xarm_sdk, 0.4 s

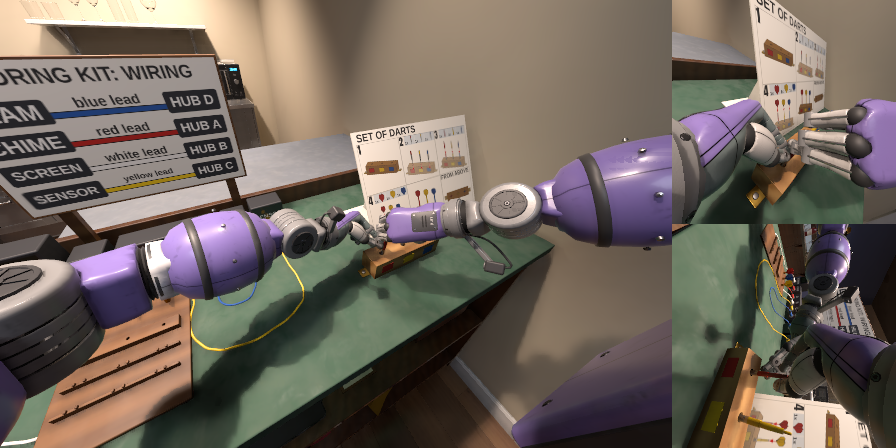R 462 -293 107, 70 -13 -71, 27 96 10, 5, tips 15 32 125, 16 62 126, 7 42 72, -10 41 65. L 477 -283 77, -41 -70 -58, -87 50 0, 0, tips 11 -42 124, 17 -49 125, 6 -44 67, -10 -41 60. Base. Head -24 38. Camera 171 -34 430, 72 -32 -62, -41 -91 0
right.set_servo_cartesian([461.6, -292.7, 107.0, 172.3, 44.6, 158.6])
right.set_gripper_position(43)
right.move_thumb(14.9, 32.2, 124.5)
right.move_index(15.5, 61.8, 125.9)
right.move_middle(6.8, 42.2, 72.1)
right.move_ring(-9.9, 40.8, 65.5)
left.set_servo_cartesian([476.8, -283.4, 77.5, 179.7, -54.5, -119.8])
left.set_gripper_position(0)
left.move_thumb(10.7, -42.1, 123.9)
left.move_index(17.1, -49.0, 124.9)
left.move_middle(6.3, -43.6, 67.5)
left.move_ring(-9.9, -41.2, 60.3)
base.move(0.0, 0.0, 0.0)
head.move(-24.3, 38.1)

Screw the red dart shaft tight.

right.set_servo_cartesian([460.7, -295.1, 106.2, 172.7, 46.0, 172.8])
right.move_thumb(14.8, 32.4, 124.5)
right.move_index(15.4, 61.8, 125.9)
right.move_middle(5.8, 43.2, 74.2)
right.move_ring(-9.9, 39.8, 66.5)
left.set_servo_cartesian([473.8, -287.5, 76.5, 179.7, -54.5, -120.0])
left.move_thumb(15.5, -46.9, 122.9)
left.move_index(17.9, -44.4, 123.4)
left.move_middle(6.3, -43.6, 67.4)
left.move_ring(-9.9, -41.2, 60.2)
base.move(0.0, -0.1, 0.0)
head.move(-24.2, 38.1)
